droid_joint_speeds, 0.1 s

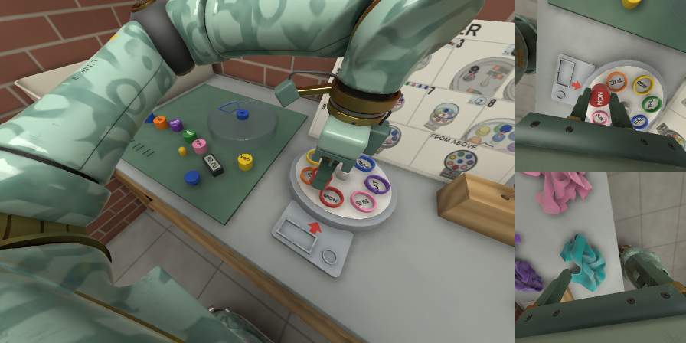R joints 44 139 -23 100 -80 110 -136, 360 -524 218, 0 0 -100, -100 -1 0, 110. L joints 124 21 -82 109 -115 122 -38, 461 43 96, 0 1 -100, 100 6 0, 34. Torso joints 127. Base. Head 32 50. Camera 238 40 330, 54 34 -77, 53 -85 0

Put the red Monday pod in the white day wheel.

[-0.01, -0.01, 0.00, -0.01, 0.00, 0.00, 0.00, 0.00, -0.07, -0.21, -0.06, -0.14, -0.05, -0.09, 0.10, 0.72, 0.000, 0.000, 0.000, 0.00, 0.00, 0.00]
